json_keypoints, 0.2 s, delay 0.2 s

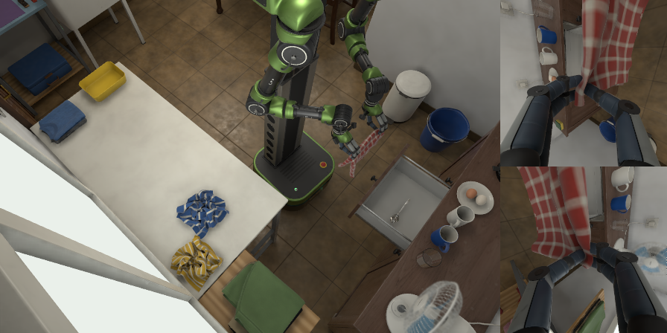R 368 -94 455, 71 6 -71, 71 0 71, 0, tips 0 -7 142, 12 7 144, -12 7 144. L 369 92 455, 71 -9 -70, -71 0 -71, 0, tips 0 8 142, 12 -9 144, -12 -9 144. Base. Camera 597 -862 1827, -33 26 -91, 67 74 -3
{"right": {"points": [283.1, -100.6, 539.9, 360.7, -93.5, 448.1, 374.9, -93.6, 462.2], "thumb": [0.0, -6.8, 141.9], "index": [11.5, 6.8, 144.2], "middle": [-11.5, 7.2, 144.4]}, "left": {"points": [283.9, 102.5, 539.2, 361.5, 91.9, 447.8, 375.6, 91.9, 461.9], "thumb": [0.0, 7.7, 142.0], "index": [11.5, -8.9, 144.4], "middle": [-11.5, -8.5, 144.5]}, "base": [0.0, 0.0, 0.000]}

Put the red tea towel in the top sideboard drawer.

{"right": {"points": [284.6, -99.5, 539.5, 362.2, -92.6, 447.7, 376.3, -92.7, 461.8], "thumb": [0.0, 10.1, 132.4], "index": [11.5, -7.2, 137.5], "middle": [-11.5, -6.8, 138.1]}, "left": {"points": [285.3, 103.7, 538.7, 362.7, 93.0, 447.1, 377.1, 93.0, 461.5], "thumb": [0.0, -9.7, 132.4], "index": [11.5, 5.5, 137.6], "middle": [-11.5, 6.2, 138.1]}, "base": [112.4, 26.7, 0.035]}
